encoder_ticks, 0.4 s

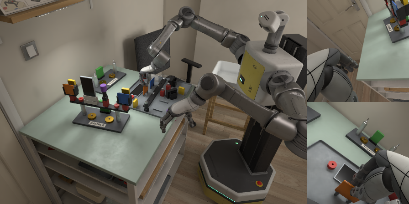R joints 105 54 -109 91 -108 66 -82, 692 -213 87, 0 0 -100, 85 -53 0, 0, tips 17 44 134, 26 59 135, 7 59 135, -11 44 66. L joints 66 86 -48 127 72 -76 60, 604 340 232, 0 0 -100, -100 0 0, 104, tips 9 10 133, 25 -112 135, 6 -113 135, -11 -113 131. Torso joints 626. Base. Camera 785 998 872, -9 -79 -61, -99 12 0
3241,2658,812,3089,823,2800,1113,0,17,44,134,26,59,135,7,59,135,-11,44,66,2794,3027,1499,3489,2871,1182,2729,104,9,10,133,25,-112,135,6,-113,135,-11,-113,131,626,0,0,2048

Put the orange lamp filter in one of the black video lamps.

3259,2668,821,3087,844,2815,1089,0,19,60,128,24,51,132,6,50,131,-11,45,61,2794,3027,1499,3488,2871,1182,2729,104,9,10,133,25,-112,135,6,-113,135,-11,-113,131,626,0,0,2048
